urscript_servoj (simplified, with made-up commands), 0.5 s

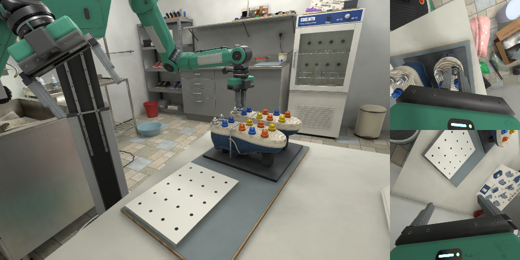R joints 24 5 -36 116 24 -102 60, 517 11 365, 31 36 -88, 14 90 42, 110. L joints -29 27 39 106 39 -95 -25, 247 601 174, 1 -1 -100, 1 100 -1, 16. Torso joints 902. Base. Camera 952 9 439, -82 42 -38, 48 88 -7
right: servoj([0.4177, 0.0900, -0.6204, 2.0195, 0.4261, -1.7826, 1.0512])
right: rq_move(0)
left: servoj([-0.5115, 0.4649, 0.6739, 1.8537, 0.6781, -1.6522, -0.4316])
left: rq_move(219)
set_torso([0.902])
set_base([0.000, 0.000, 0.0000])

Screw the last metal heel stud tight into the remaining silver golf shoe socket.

right: servoj([0.4216, 0.0872, -0.6214, 2.0171, 0.4254, -1.7858, 1.0525])
left: servoj([-0.7079, 0.7111, 0.5286, 1.8474, 0.8768, -1.4314, -1.2931])
left: rq_move(255)
set_torso([0.900])
set_base([0.000, 0.000, 0.0001])
